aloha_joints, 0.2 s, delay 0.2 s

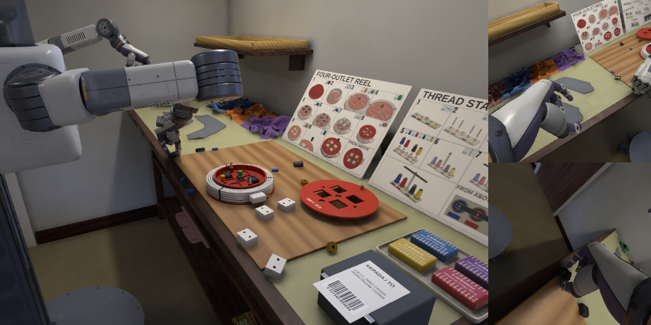R joints 98 27 -112 112 109 -35 -48, 410 39 827, 18 9 -98, -43 90 0, 18, tips 15 24 125, 15 70 126, 7 43 74, -10 41 66, -22 40 59. L joints 70 96 -49 116 114 -68 16, 422 360 1030, -10 -36 -93, -97 23 2, 27, tips 15 -14 124, 21 -77 125, 6 -34 76, -9 -32 67, -20 -34 61. Torso joints 588. Base. Camera 69 -959 1225, 49 78 -39, 85 -53 0
[1.214, 1.678, -0.858, 2.024, 1.988, -1.186, 0.281, 0.28, 0.015, -0.014, 0.124, 0.021, -0.077, 0.125, 0.006, -0.034, 0.076, -0.009, -0.032, 0.067, -0.020, -0.034, 0.061, 1.719, 0.474, -1.950, 1.960, 1.896, -0.605, -0.829, 0.19, 0.015, 0.024, 0.125, 0.015, 0.070, 0.126, 0.007, 0.043, 0.074, -0.010, 0.041, 0.066, -0.022, 0.040, 0.059, 0.588, 0.000, 0.000, 0.000]

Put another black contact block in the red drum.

[1.214, 1.678, -0.858, 2.024, 1.988, -1.186, 0.281, 0.28, 0.015, -0.014, 0.124, 0.021, -0.077, 0.125, 0.006, -0.034, 0.077, -0.009, -0.032, 0.067, -0.019, -0.034, 0.062, 1.714, 0.472, -1.951, 1.956, 1.893, -0.604, -0.831, 0.10, 0.016, 0.030, 0.125, 0.015, 0.064, 0.126, 0.007, 0.043, 0.073, -0.010, 0.041, 0.066, -0.022, 0.040, 0.059, 0.588, 0.000, 0.000, 0.000]
